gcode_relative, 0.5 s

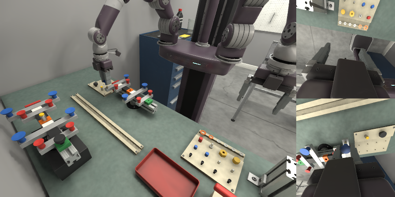R 503 -262 130, -1 0 -100, 0 -100 0, 29. L 320 370 219, 0 1 -100, 0 -100 -1, 94. Base. Camera 837 317 501, -61 -51 -61, -66 75 3

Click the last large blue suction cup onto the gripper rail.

T1 G91 G1 X0.1 Y0.2 Z-16.7 A0.0 B0.0 C0.0 S19.5
